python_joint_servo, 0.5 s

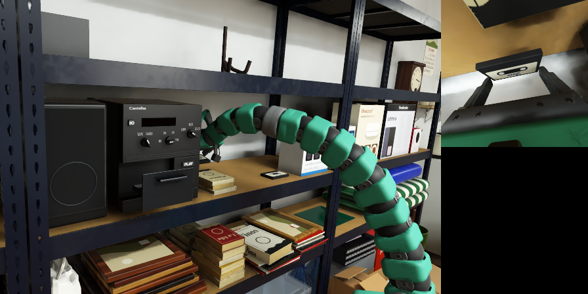R joints 37 10 -10 12 -4 17 26, 691 -360 1097, 55 -56 -62, 71 71 0, 99. Torso joints 109. Camera 510 833 1350, 7 -98 -18, -100 -8 6
arm.servo_j([0.654, 0.174, -0.170, 0.215, -0.067, 0.295, 0.461])
arm.gripper.move(0.099)
torso.move(0.109)

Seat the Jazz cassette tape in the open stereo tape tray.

arm.servo_j([0.624, 0.136, -0.174, 0.253, -0.045, 0.282, 0.466])
arm.gripper.move(0.090)
